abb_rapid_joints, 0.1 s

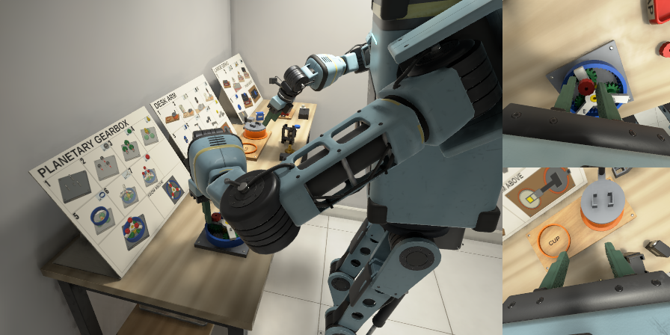R joints 33 71 -46 122 -143 72 71, 407 -395 123, 46 -16 -87, -34 -94 -1, 60. L joints 61 33 -73 95 -119 88 18, 428 163 60, -1 -1 -100, -63 -77 2, 34. Torso joints 518. Base. Camera 160 769 576, 23 -84 -49, -96 -27 0
T_ROB_R: MoveAbsJ [32.5,70.7,-46.3,122.4,-142.9,72.1,71.1], vmax, fine, tool0;
T_ROB_R: g_MoveTo 59.7;
T_ROB_L: MoveAbsJ [60.9,33.2,-73.2,95.0,-119.0,88.2,18.4], vmax, fine, tool0;
T_ROB_L: g_MoveTo 33.6;
Set_torso [518.5];
Set_base [0.0,0.0,0.0];

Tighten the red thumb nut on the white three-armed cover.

T_ROB_L: MoveAbsJ [57.9,32.4,-69.1,95.3,-121.5,90.6,45.2], vmax, fine, tool0;
